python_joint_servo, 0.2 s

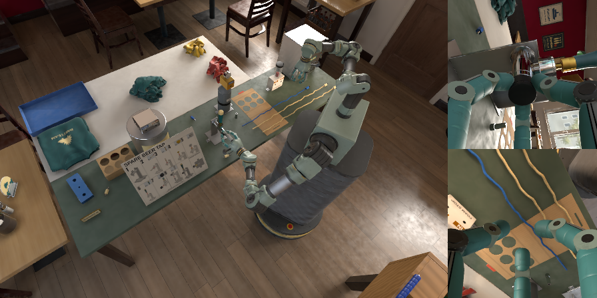R joints 92 85 -79 129 -125 124 91, 318 -408 266, 0 0 -100, 0 100 0, 31, tips 0 -24 147, 20 12 147, -20 12 146. L joints 30 44 -69 110 -46 -46 -46, 553 128 140, 92 -40 0, 13 29 95, 21, tips 0 19 145, 17 -9 145, -15 -9 144. Torso joints 399. Base. Camera 140 929 1385, 24 -48 -85, -87 -50 3
right.servo_j([1.603, 1.481, -1.382, 2.244, -2.184, 2.169, 1.591])
right.gripper.move(0.031)
right.move_thumb(0.000, -0.024, 0.147)
right.move_index(0.020, 0.012, 0.147)
right.move_middle(-0.020, 0.012, 0.146)
left.servo_j([0.519, 0.772, -1.210, 1.926, -0.796, -0.797, -0.804])
left.gripper.move(0.021)
left.move_thumb(0.000, 0.019, 0.145)
left.move_index(0.017, -0.009, 0.145)
left.move_middle(-0.015, -0.009, 0.144)
torso.move(0.399)
base.move(0.000, 0.000, 0.000)

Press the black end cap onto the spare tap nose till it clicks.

right.servo_j([1.605, 1.485, -1.380, 2.249, -2.183, 2.169, 1.592])
right.move_thumb(0.000, -0.023, 0.146)
right.move_index(0.021, 0.011, 0.146)
right.move_middle(-0.021, 0.012, 0.146)
left.servo_j([0.512, 0.780, -1.207, 1.941, -0.796, -0.802, -0.806])
left.gripper.move(0.019)
left.move_thumb(0.000, -0.010, 0.127)
left.move_index(-0.019, 0.011, 0.117)
left.move_middle(0.018, 0.011, 0.117)
